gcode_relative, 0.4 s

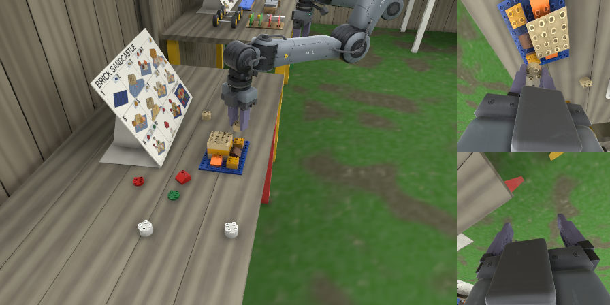R 390 38 140, 0 0 -100, 0 -100 0, 94. L 323 664 92, 0 -1 -100, 99 -17 0, 31. Base. Camera -108 1413 660, 42 -67 -62, -85 -53 0

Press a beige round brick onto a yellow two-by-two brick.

T2 G91 G1 X-0.6 Y0.2 Z-33.5 A0.2 B0.3 C0.2 S0.2
